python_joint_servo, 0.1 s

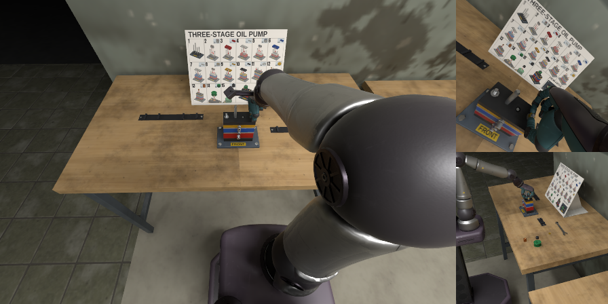R joints -63 7 -57 113 6 27 1, 507 76 120, 0 0 -100, 100 4 0, 2, tips 18 34 107, 20 58 108, 7 45 69, -10 42 62, -22 40 56. Torso joints 570. Camera 14 155 594, 57 1 -82, 2 -100 0
arm.servo_j([-1.097, 0.123, -0.995, 1.965, 0.100, 0.464, 0.024])
arm.gripper.move(0.002)
arm.move_thumb(0.018, 0.034, 0.107)
arm.move_index(0.020, 0.058, 0.108)
arm.move_middle(0.007, 0.045, 0.069)
arm.move_ring(-0.010, 0.042, 0.062)
arm.move_little(-0.022, 0.040, 0.056)
torso.move(0.570)

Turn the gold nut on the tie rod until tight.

arm.servo_j([-1.098, 0.124, -0.996, 1.966, 0.099, 0.464, 0.025])
arm.gripper.move(0.000)
arm.move_thumb(0.020, 0.034, 0.107)
arm.move_index(0.018, 0.058, 0.107)
arm.move_middle(0.007, 0.045, 0.068)
arm.move_ring(-0.010, 0.042, 0.061)
